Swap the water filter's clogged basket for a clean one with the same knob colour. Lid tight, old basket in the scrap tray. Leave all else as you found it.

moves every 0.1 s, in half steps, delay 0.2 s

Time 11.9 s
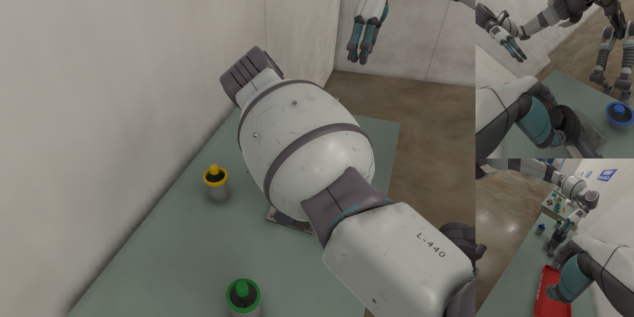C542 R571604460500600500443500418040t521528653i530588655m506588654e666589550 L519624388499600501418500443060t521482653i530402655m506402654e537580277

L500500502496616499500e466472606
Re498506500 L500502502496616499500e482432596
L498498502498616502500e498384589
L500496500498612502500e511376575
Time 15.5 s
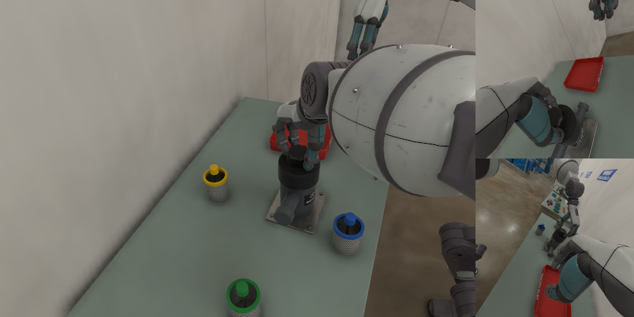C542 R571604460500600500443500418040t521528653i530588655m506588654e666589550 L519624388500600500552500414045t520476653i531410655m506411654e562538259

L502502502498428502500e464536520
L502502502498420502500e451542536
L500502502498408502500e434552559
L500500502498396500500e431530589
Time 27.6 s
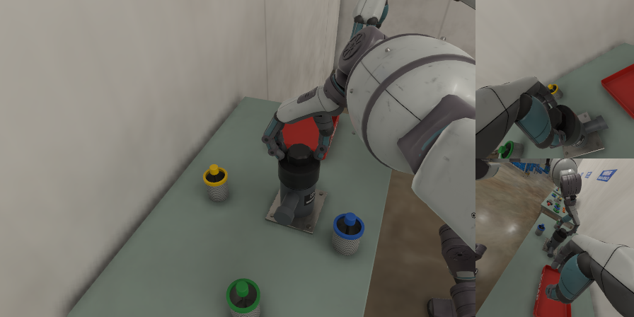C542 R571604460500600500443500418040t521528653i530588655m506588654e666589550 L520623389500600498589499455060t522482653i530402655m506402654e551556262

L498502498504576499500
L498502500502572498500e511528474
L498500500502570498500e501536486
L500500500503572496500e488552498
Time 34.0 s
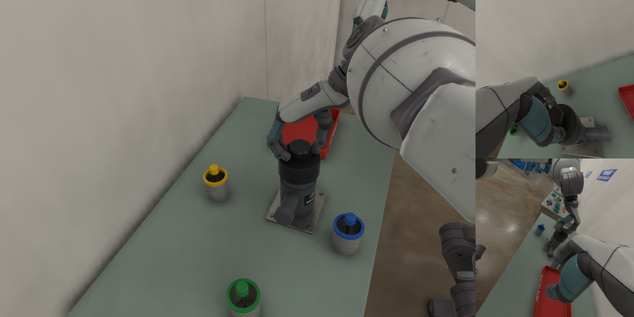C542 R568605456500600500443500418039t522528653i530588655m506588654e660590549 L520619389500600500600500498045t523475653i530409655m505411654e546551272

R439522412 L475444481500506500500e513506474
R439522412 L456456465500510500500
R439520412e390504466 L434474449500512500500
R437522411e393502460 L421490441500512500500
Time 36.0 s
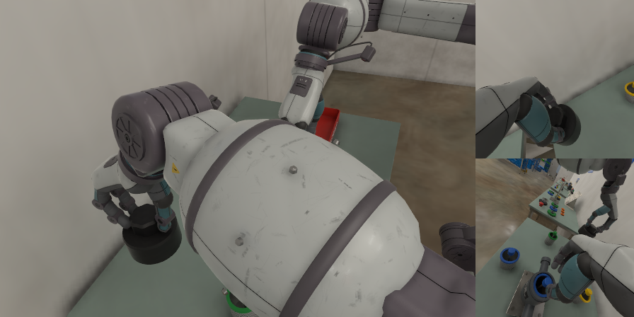C542 R520623387500600500443500418038t522529653i530587654m506587654e582594510 L444608333501600500591499458045t522475653i530409655m505411654e556570250

L437498454500508502500e479502525
L457500468500506502500
L479500484
hold
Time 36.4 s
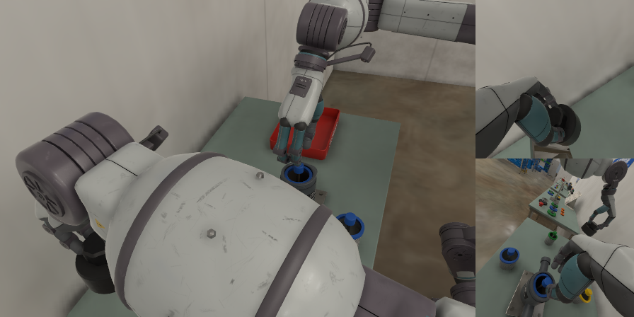C542 R520623387500600500443500418038t522529653i530587654m506587654e582594510 L431609323501600500588499453045t522475653i530409655m505411654e551571255

hold
L502498500
R500504500t500502500i500499500m500498500 L500498500
R500516500t500505500i500495500m500495500
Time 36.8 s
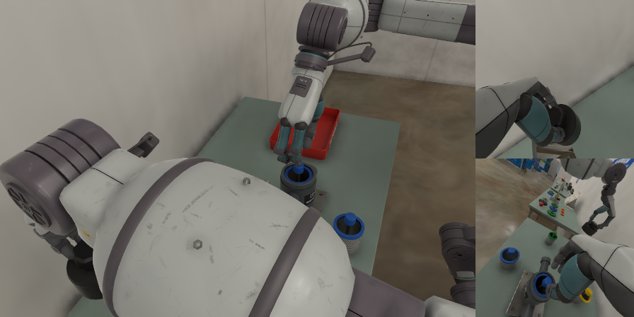C542 R520623387500600500443500418038t522529653i530587654m506587654e582594510 L430608322500600500588500452045t522475653i530409655m505411654e551572256

R500528500m500495500
R500536500t500505500i500495500m500495500
R500538500t500504500i500495500m500495500 Lt501473493i499519496m502507498
R500536500t500504500i500495500m500495500
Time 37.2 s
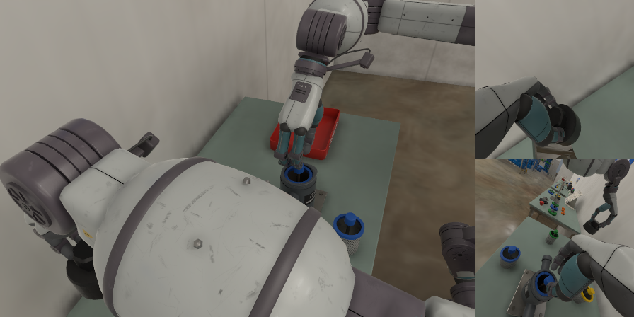C542 R520628387500600500443500418028t522534653i530582655m506581654e582597510 L430608322500600500588500452045t522475653i530409655m505411654e551572256

R500530500t500504500i500495500m500495500
R500516500t499504500i500495500m500495500
R500506500t499504500i500495500m500495500
Rt499500500i500500499m500495500
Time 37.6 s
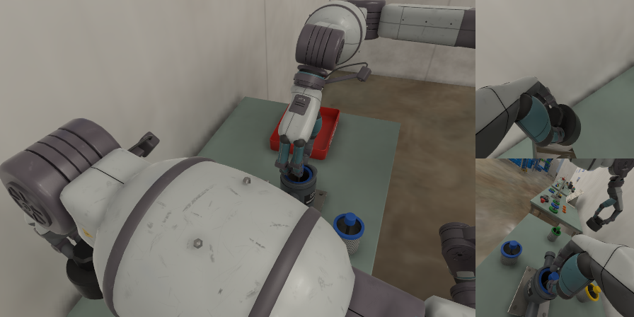C542 R520634387500600500443500418017t522539653i530576655m506575655e583601510 L430608322500600500588500452045t521475653i530409655m506410654e551572256

Ri500501500m500495500
Rt501507498i500495499m500499499
Rt502516496i500489498m500497498
Rt502519494i500488496m500496497
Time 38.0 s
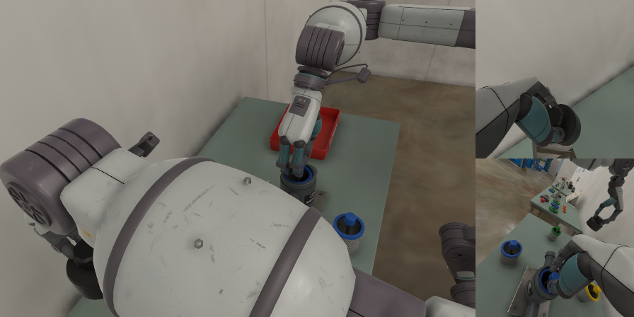C542 R520634387500600500443500418014t521539653i530575655m506571655e583601510 L430608322500600500588500452045t521475653i530409655m506410654e551572256

Rt502520494i499487496m500495498
R500498498i499487495m500495498
R500482500t502519494i499486495
R500462500t502520494
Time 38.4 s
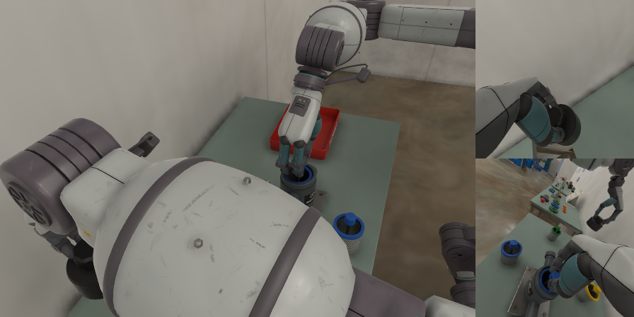C542 R520634387500600500443500418011t521541653i530574655m505571654e583601510 L430608322500600500588500452045t521475653i530409655m506410654e551572256

R500432500t502521493i499485495e493458495
R502408498t503523492i499484494m501494497e491444494
R500392500t503525491i499482493m501493497e490438490
R503394507t503526491i500481493 Lt503473494
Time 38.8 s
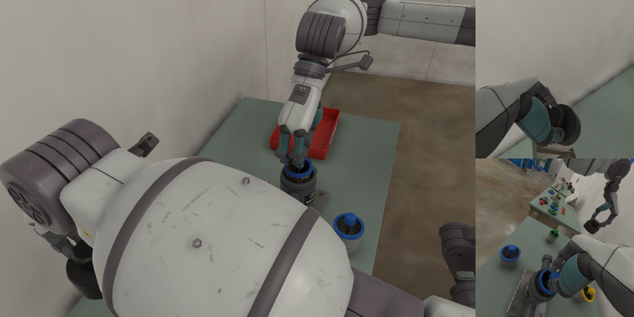C542 R520622387500600500443500418011t521542653i529574655m505571654e582593509 L430608322500600500588500452045t521475653i530408655m506410654e551572256

R507410530
R514436559
R518464589e551488552
R524484604
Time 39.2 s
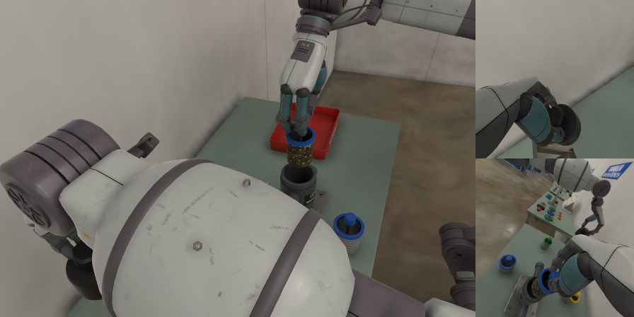C542 R521604393500600500443500418010t521542653i531574655m506571654e584585511 L430608322500600500588500452045t521475653i530408655m506411654e551572256

R526498613
R527506611
R525510610e582514562
R525514610e583512556
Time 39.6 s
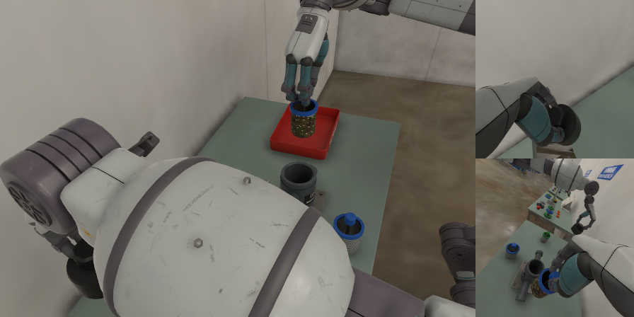C542 R526602415499600499443499418010t521542653i531574655m506571654e599588525 L430608322500600500588500452045t521475653i530408655m506411654e551572256

R525520610e582518550
R523532606e583524546
R521550597e584524542
R518564589
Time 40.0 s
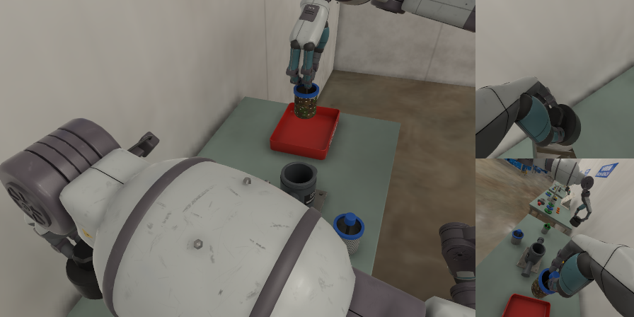C542 R531606438500600499443499418010t521542653i531574655m506571654e617592537 L430608322500600500588500452045t521475653i530408655m506411654e551572256

R516580570
R513588551
R508578534
R504556523502500500500
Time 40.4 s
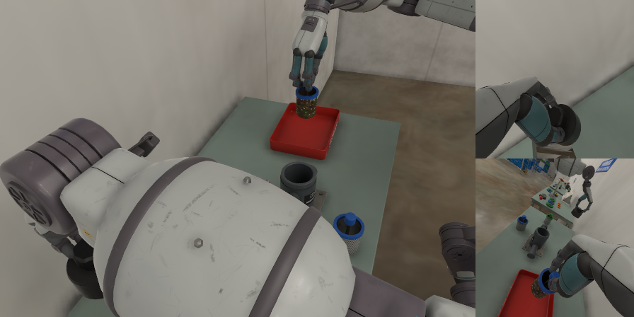C542 R534622453500600499443500418010t521542653i531574655m506571654e632599543 L430608322500600500588500452045t521475653i530408655m506411654e551572256

R502528511
R502508502
hold
hold
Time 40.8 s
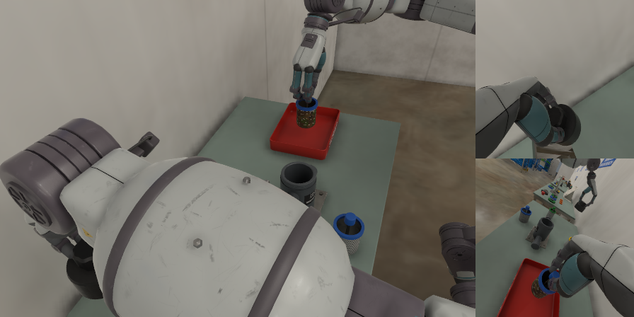C542 R535630456500600500443500417010t521542653i531574655m506571654e636602544 L430608322500600500588500452045t521475653i530408655m506411654e551572256

R500522500e502500500
R500544500t504525491i498480492
R502554500 Lt504473493
R500546500
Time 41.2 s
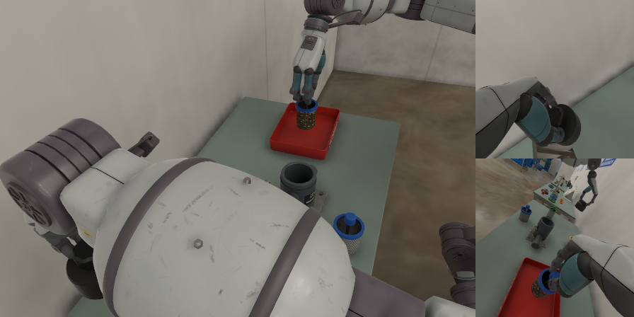C542 R535634456500600500443500418010t521542653i531574655m506571654e636602544 L430608322500600500588500452045t521475653i530408655m506411654e551572256

R502534500
R500520500
R500510500
hold
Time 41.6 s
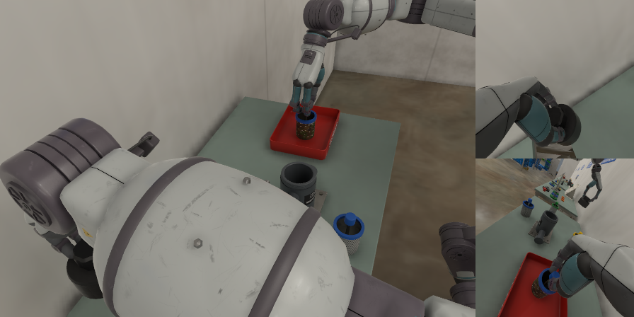C542 R535642456500600500443500418010t521542653i530574655m506571654e638605544 L430608322500600500588500452045t523475653i530408655m506411654e551572256

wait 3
Rt503519494i499485495m501495498
Rt501506498i500495498m500498499
R500496500t500499500i500501500m500501500
R502492500
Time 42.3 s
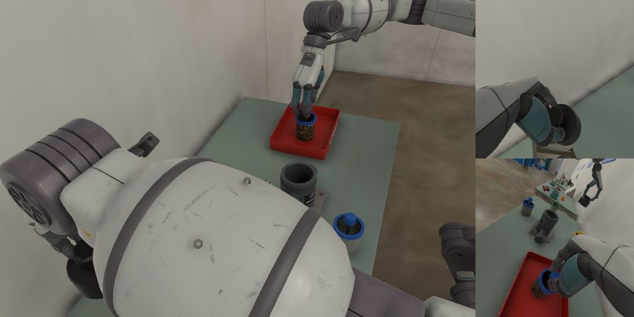C542 R535643456500600500443500418011t521542653i530575655m506571654e638606544 L430608322500600500588500452045t523475653i530408655m506411654e551572256

R502470500m500501500
R500448498t500500499i500501500m500501500
R501428482t500498500i500503500m500503500e478472496 Lt501473493
R503424462t500494500i500506500m500508500e465468492
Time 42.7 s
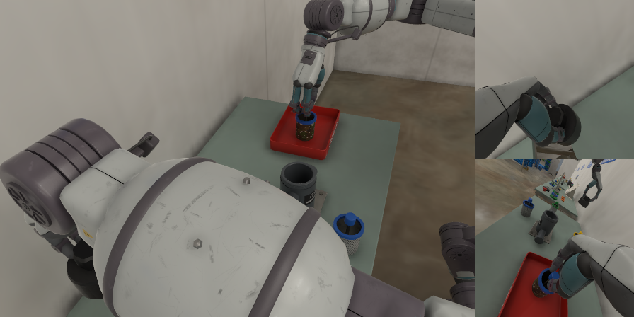C542 R535639456500600500443500418014t521540653i530576655m506572654e637604544 L430608322500600500588500452045t523475653i530408655m506411654e551572256

R504436432t500491500i500508499m500511500e450476485
R507460408t500491500i500508499m500511500e439486479
R507482394e432492473
R508492390e428494469
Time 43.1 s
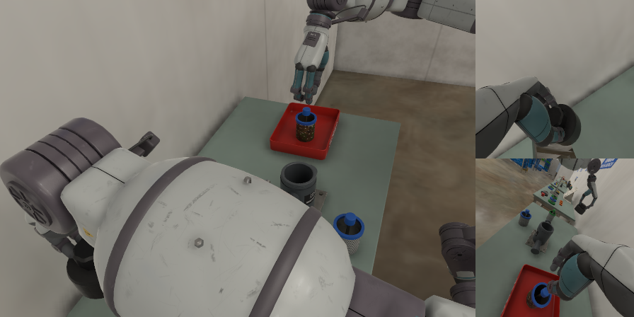C542 R536625446500600500443500418030t521533653i530583654m506582654e627599541 L430608322500600500588500452045t522475653i530408655m506410654e551572256

R510498388e424498462
R510498388e424496460
R508500388e423496455
R508500390e420496449
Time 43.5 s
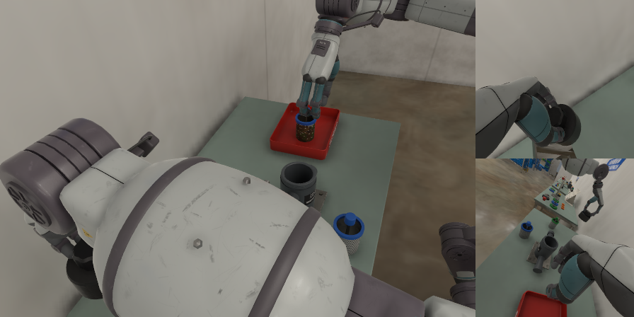C542 R537623423500600501443501418038t521529653i530587654m505587654e612598534 L430608322500600500588500452045t522475653i530408655m506410654e551572256

R508502390e419496442
R510504390e420492437
R510504388
R510508390
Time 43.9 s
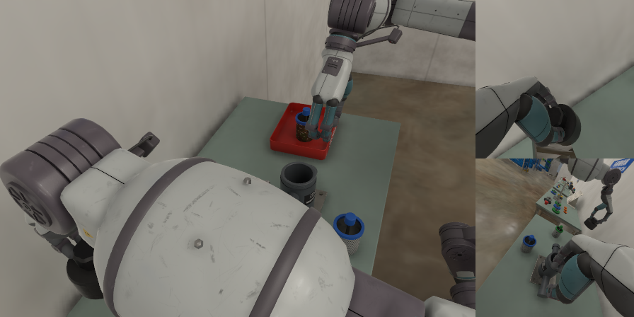C542 R539623400500600501443501418038t521529653i530587654m505587654e595596522 L430608322500600500588500452045t522475653i530408655m506410654e551572256

R508514390
R508520392e429502420
R509530396e438506426
R509538406e447512425
